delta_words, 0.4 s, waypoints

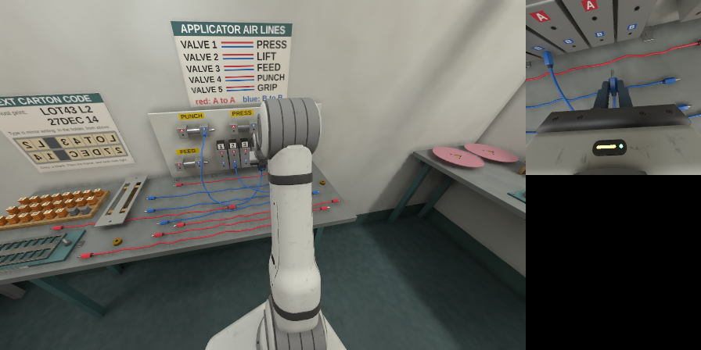R -6 494 715, -3 89 46, 100 -1 8, 15. Base. Head -29 37. Camera 601, 0 60 80, 100 0 0

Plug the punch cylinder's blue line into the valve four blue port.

R left 15 down 21 away 48 ccw 6 close 15 B500500500
